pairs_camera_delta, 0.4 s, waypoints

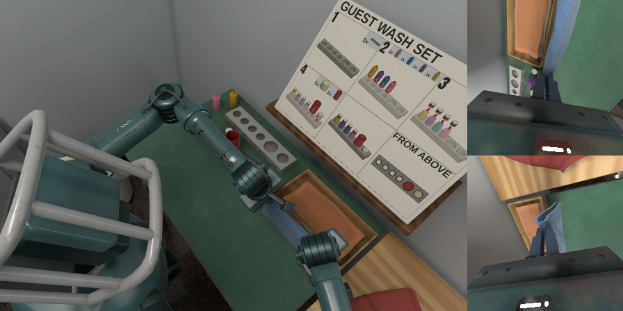R 222 243 766, 31 33 89, -73 68 0, 6. L 100 116 854, 31 32 89, -74 68 1, 4. Base. Camera 939, 4 -59 -81

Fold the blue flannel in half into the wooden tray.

R: position x=+18 y=-11 z=+8 rotation rx=+3.1 ry=+3.6 rz=-2.5 grip=-1 | L: position x=+18 y=-11 z=+9 rotation rx=+3.3 ry=+3.5 rz=-2.3 grip=-4 | base forward=+0 left=+0 turn_left=+0.0
